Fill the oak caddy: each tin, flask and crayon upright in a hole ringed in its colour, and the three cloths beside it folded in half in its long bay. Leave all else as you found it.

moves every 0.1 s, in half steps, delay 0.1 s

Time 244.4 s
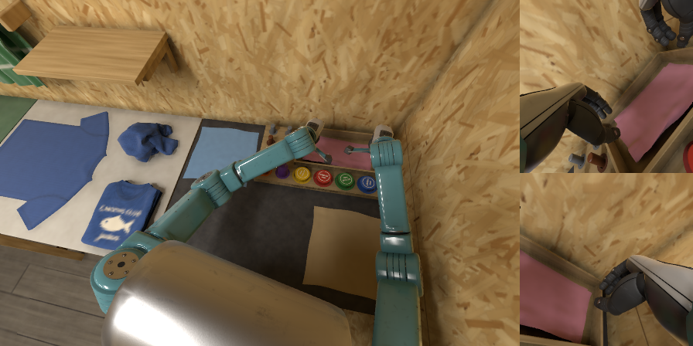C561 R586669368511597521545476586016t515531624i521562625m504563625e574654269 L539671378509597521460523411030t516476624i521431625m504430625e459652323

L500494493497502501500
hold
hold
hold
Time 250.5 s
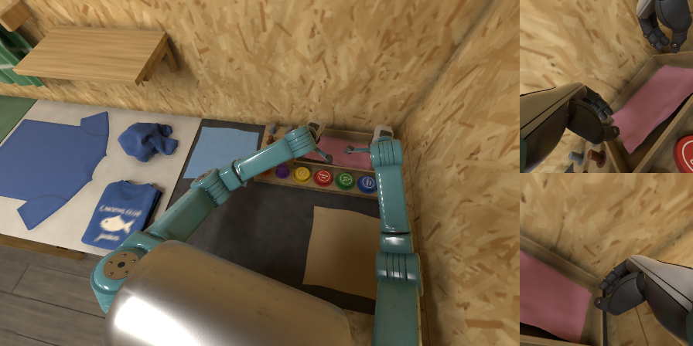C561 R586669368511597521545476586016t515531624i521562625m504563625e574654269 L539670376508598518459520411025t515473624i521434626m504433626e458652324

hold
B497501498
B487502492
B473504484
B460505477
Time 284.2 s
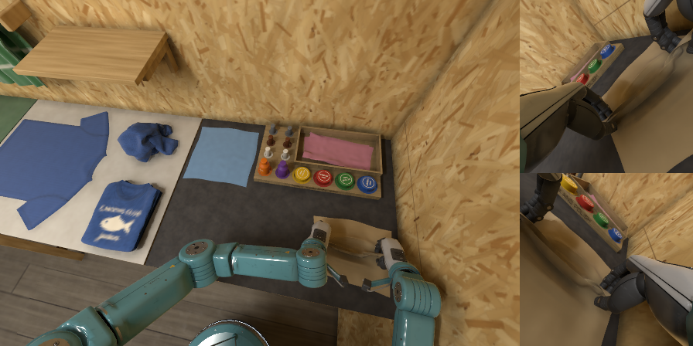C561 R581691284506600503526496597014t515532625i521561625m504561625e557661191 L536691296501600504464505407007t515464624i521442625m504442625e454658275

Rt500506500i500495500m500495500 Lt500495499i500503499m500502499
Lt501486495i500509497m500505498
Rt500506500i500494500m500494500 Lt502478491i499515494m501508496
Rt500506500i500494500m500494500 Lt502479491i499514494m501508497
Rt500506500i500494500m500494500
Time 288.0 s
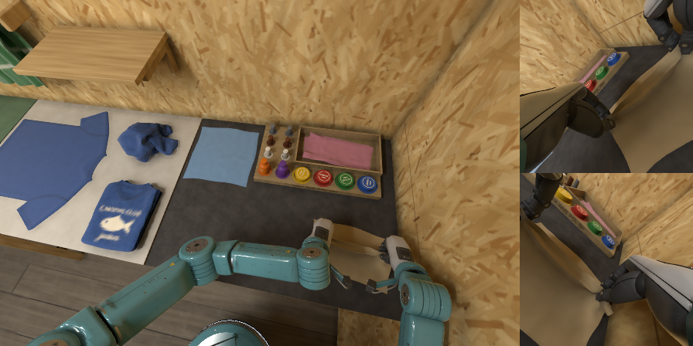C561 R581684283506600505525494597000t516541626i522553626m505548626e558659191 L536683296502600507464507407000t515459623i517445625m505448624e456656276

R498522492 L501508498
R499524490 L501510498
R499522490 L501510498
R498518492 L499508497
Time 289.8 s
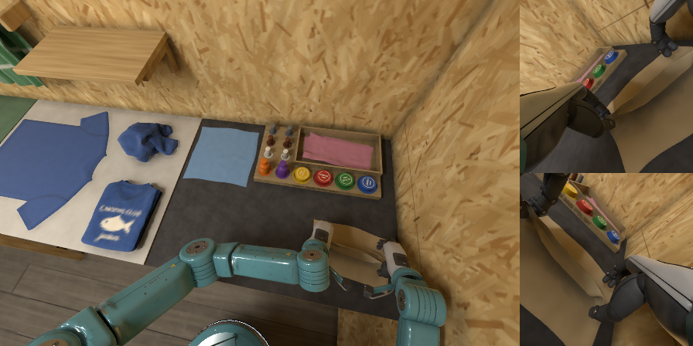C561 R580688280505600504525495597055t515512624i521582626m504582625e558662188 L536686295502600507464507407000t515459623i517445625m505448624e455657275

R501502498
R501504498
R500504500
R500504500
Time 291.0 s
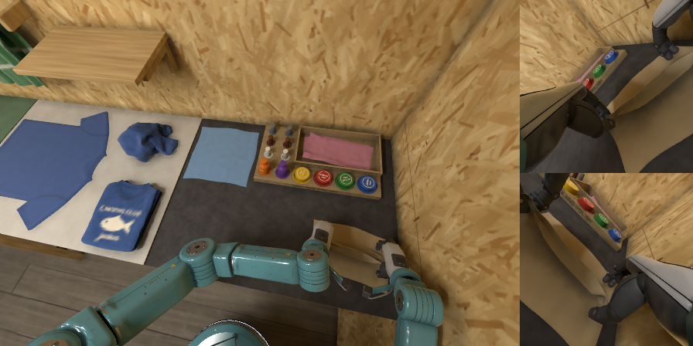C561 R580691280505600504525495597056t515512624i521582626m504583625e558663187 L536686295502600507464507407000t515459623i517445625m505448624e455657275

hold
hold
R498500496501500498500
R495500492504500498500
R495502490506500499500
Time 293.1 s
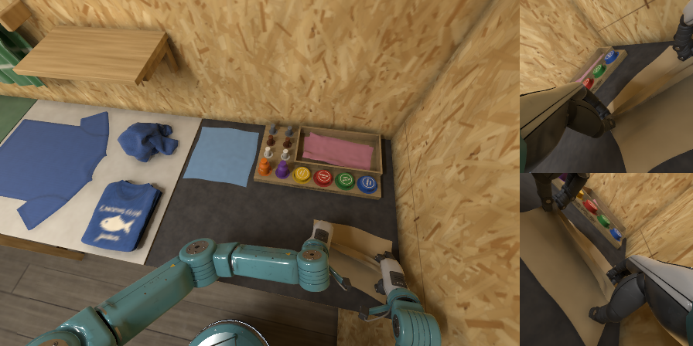C561 R577691270507599508526491596055t515512624i521582626m504583625e559668176 L536686295502600507464507407000t515459623i517445625m505448624e455657275

R496508483
R497508486
R497508489
R498508492t501492500
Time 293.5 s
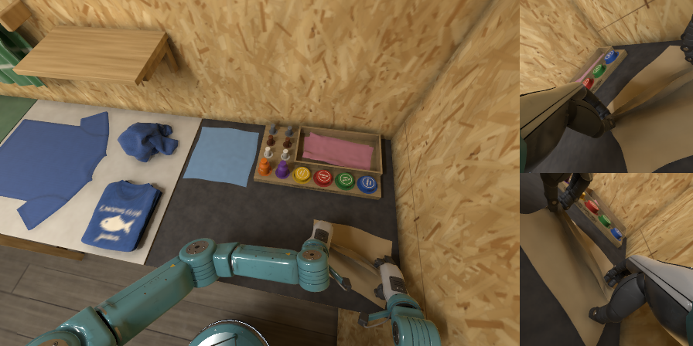C561 R576691268507599508525491596056t515512624i521582626m504583625e559669173 L536686295502600507464507407000t515459623i517445625m505448624e455657275

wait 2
Rt501491500
hold
R501508498498500503500
R502508501494500506500
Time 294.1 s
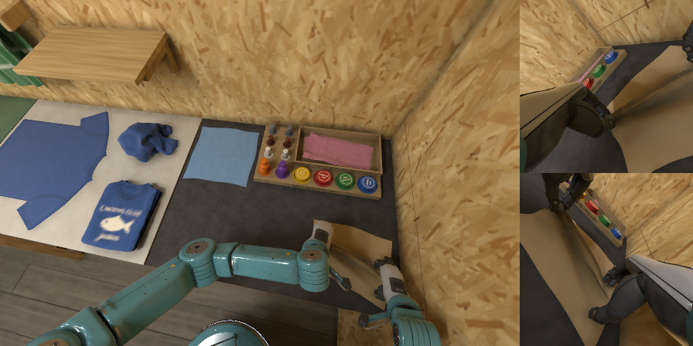C561 R576691267506600507525492596056t515511625i521582626m504583625e559668173 L536686295502600507464507407000t515459623i517445625m505448624e455657275

R502508501493500507500
R502508501493500507500t500496500
R502508501493500507500t500505500i500497500m500498500
Rt500511499i500494499m500497499
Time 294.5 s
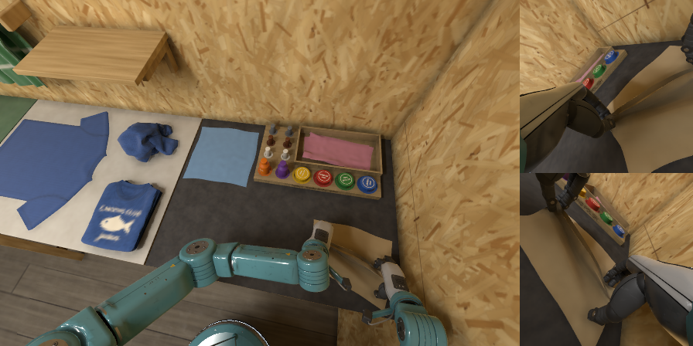C561 R576692268501600502526498597058t515509625i521582626m504582625e560667176 L536686295502600507464507407000t515459623i517445625m505448624e455657275

R500506500497500501500t501514499i500492499m500496499
Rt500512499
Rt500508499m500497500
Rt500505499m500497500
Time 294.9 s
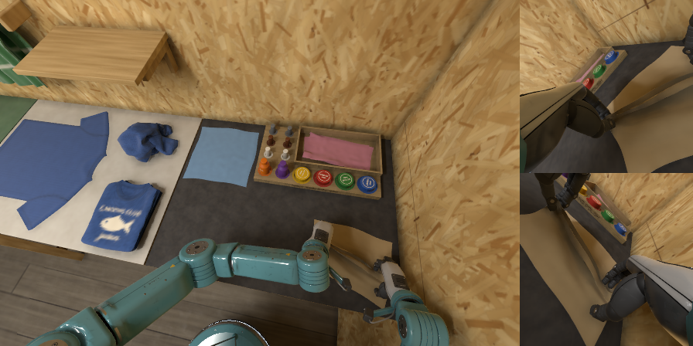C561 R576692268500600500526500597044t515517624i521575625m504578624e560666177 L536686295502600507464507407000t515459623i517445625m505448624e455657275

Rt500503500m500497501
Rt500501500
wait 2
Rt500500501i500501500
Rt500493502i500508502m500507501
Rt500481501i500519502m500520501
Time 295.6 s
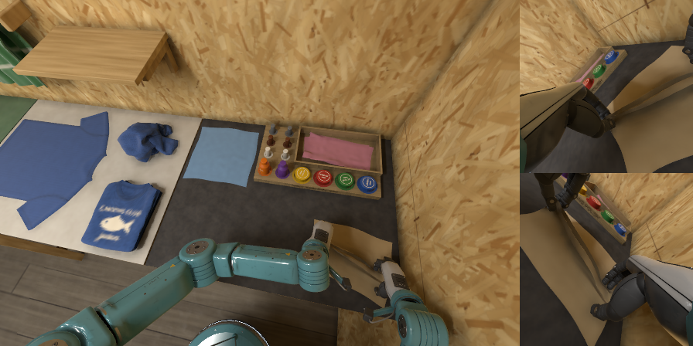C561 R576692268500600501526499597044t515517625i521577625m504577625e560666177 L536686295502600507464507407000t515459623i517445625m505448624e455657275

Rt500475499i500527499m500523501
Rt500471497i500520498m500524499
Rt500478495m501523497
Rt500491498i500505499m501521497
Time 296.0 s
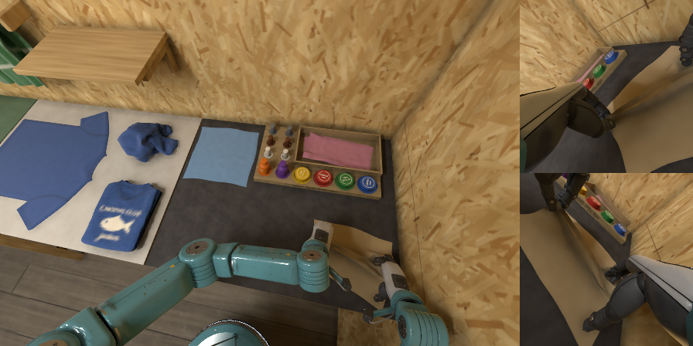C561 R576692268500600501526499597096t515488623i521603625m504602626e560667176 L536686295502600507464507407000t515459623i517445625m505448624e455657275

Rt500499500m501515497
Rt500503501
Ri500501500m500498501
R501500503m499492502
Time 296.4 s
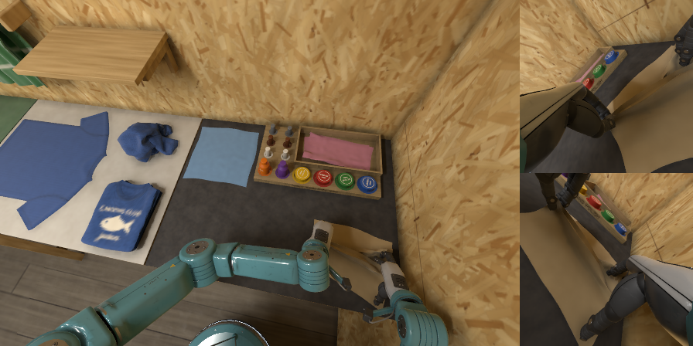C561 R576693268500600501526499597096t515486622i521605624m505616623e560667176 L536686295502600507464507407000t515459623i517445625m505448624e455657275

Rt500502501m499491502
R501502503t500502501
Rm500495501
hold
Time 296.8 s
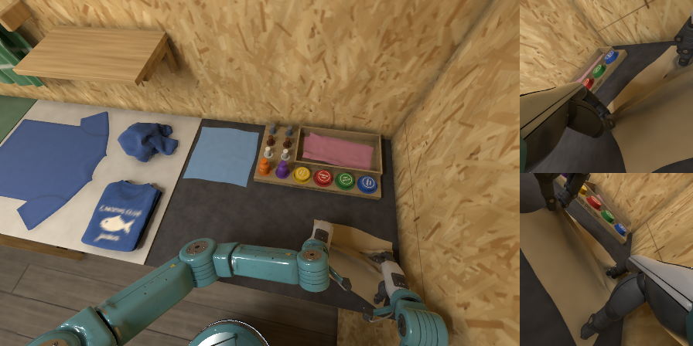C561 R576692268500600501526499597096t515487623i521605625m504609625e560667177 L536686295502600507464507407000t515459623i517445625m505448624e455657275

Rm500495501
R501502503
Rm500495501
Rm500495501
R500504500
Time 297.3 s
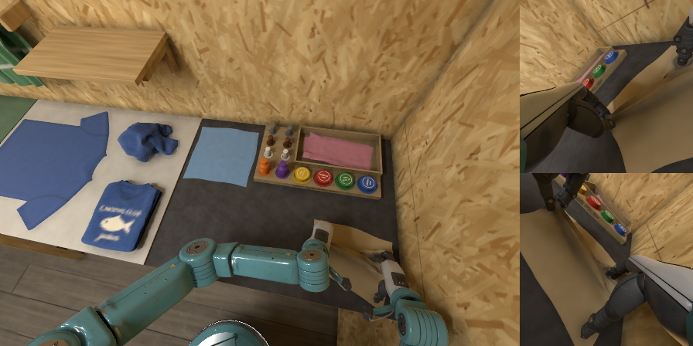C561 R577692269501600501526499597096t515488623i521605625m504606625e559666177 L536686295502600507464507407000t515459623i517445625m505448624e455657275

hold
R500504500
hold
R500504500
hold
R500504500t501500500
hold
R500504500
hold
hold
Rt500501500
hold
hold
Rm500498501
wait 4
Rt500499500
Rm501499501
hold
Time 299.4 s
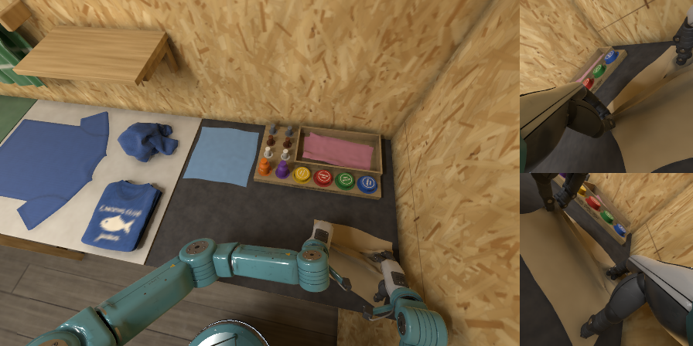C561 R577692269501600501526498597096t515488623i521605625m504606626e559666177 L536686295502600507464507407000t515459623i517445625m505448624e455657275

hold
Rm500499500
hold
R500504500494500501500
hold
R500502500494500501500
Rm501500500
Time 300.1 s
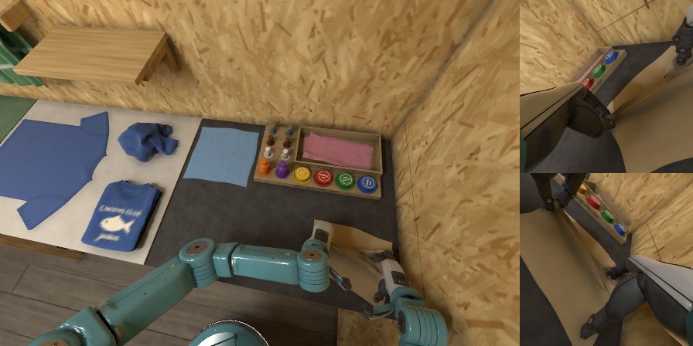C561 R577692269501600500526500597096t515487623i521605625m504606625e560666178 L536686295502600507464507407000t515459623i517445625m505448624e455657275

Rm501500500
Rm499500500
Rm499500500
hold
R500504500t500503501i500497501m500497500
Rt500508502i500492501m500492500
Rt500512501i500488500m500487500
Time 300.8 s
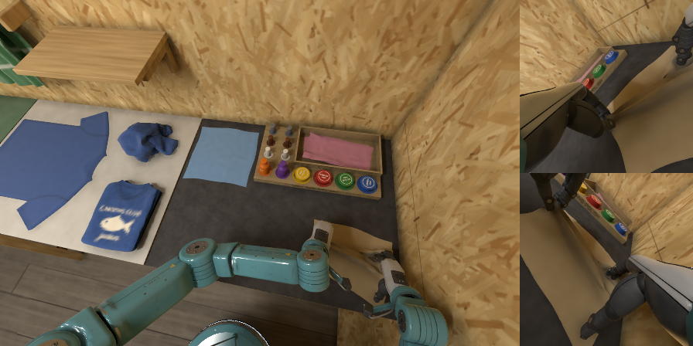C561 R577692269500600499526501597096t515489623i521603625m504606625e560666179 L536686295502600507464507407000t515459623i517445625m505448624e455657275

Rt500512501m500487501
Rt499511500i500493499m500487500
Rt499511499i500492499m500488500
Rt500510500i500488500m500488500
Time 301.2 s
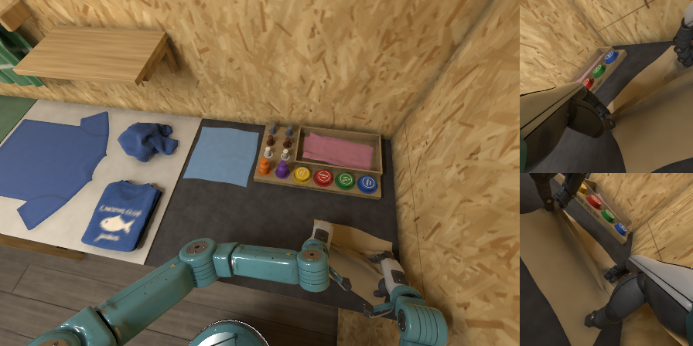C561 R577692269500600499526501597074t515503625i521592625m504593625e560666179 L536686295502600507464507407000t515459623i517445625m505448624e455657275

R501504498497500501500t500511500i500488500m500488500
Rt500510500i500488500m500488500
Rt500503500i500495500m500488500
R499504497t500502500i500495500m500495500
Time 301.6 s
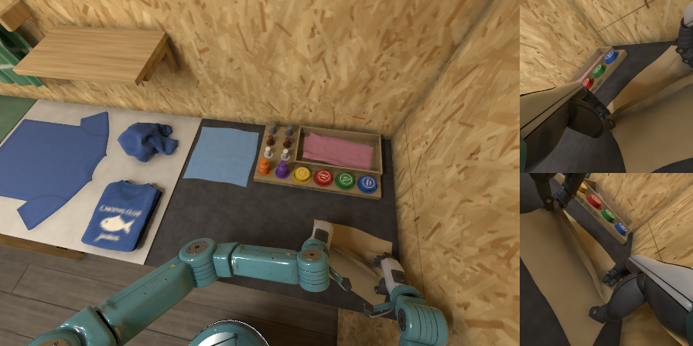C561 R577692270500600499526501597048t515516624i521578625m504581625e560665179 L536686295502600507464507407000t515459623i517445625m505448624e455657275

Rt500502500m500495500
Rt500499500i501500500m500499500
Rt500505499i500495499m500497499
Rt500501500i500498500m500498500
Rt500505500i500497500m500498500
Rt501512498i500492499m500496499
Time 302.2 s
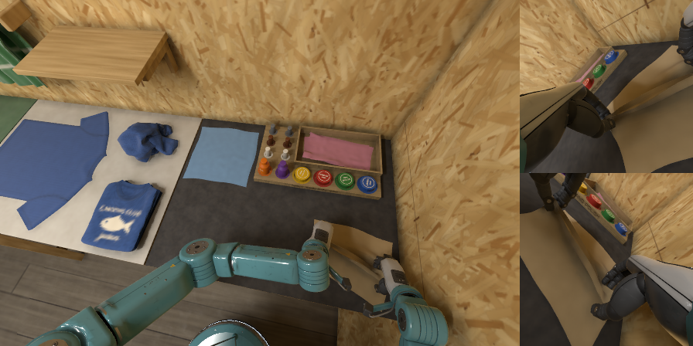C561 R577692269500600498526501597042t515519624i521576625m504576625e560665179 L536686295502600507464507407000t515459623i517445625m505448624e455657275

Rt500501500i500499500m500499500
Rt500497500i500499500
hold
R500504500
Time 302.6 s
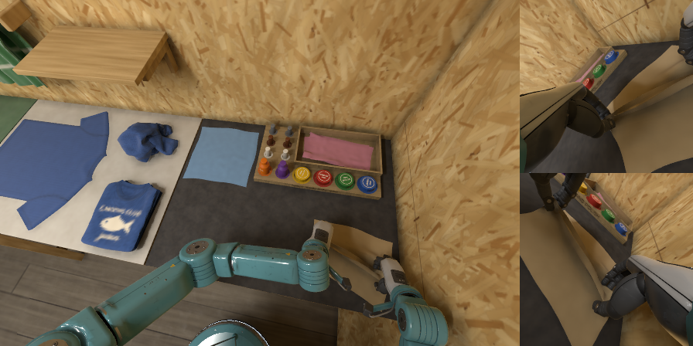C561 R577692269500600498526502597036t515523624i521574625m504574625e560665179 L536686295502600507464507407000t515459623i517445625m505448624e455657275

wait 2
R502504501
hold
Ri501500501
hold
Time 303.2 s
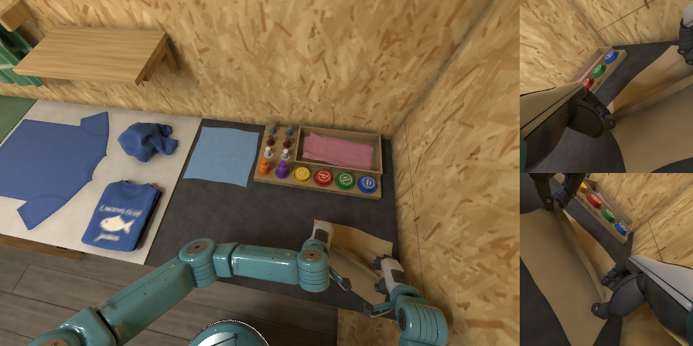C561 R577692270500600498526502597039t515520624i521573625m504574625e560665179 L536686295502600507464507407000t515459623i517445625m505448624e455657275

R501504503i500501501
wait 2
Ri500503500
Ri500504500
hold
R501504503i501505500
hold
